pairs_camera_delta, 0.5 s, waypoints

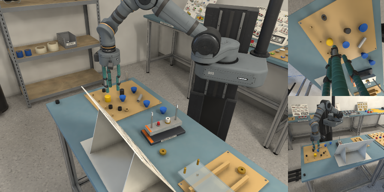R -164 -43 1142, -1 85 53, 60 -42 68, 47. Base. Camera 678, 2 -84 -54

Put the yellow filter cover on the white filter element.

position x=-33 y=+12 z=+38 rotation rx=+0.1 ry=-0.5 rz=+0.6 | base forward=+0 left=+0 turn_left=+0.0
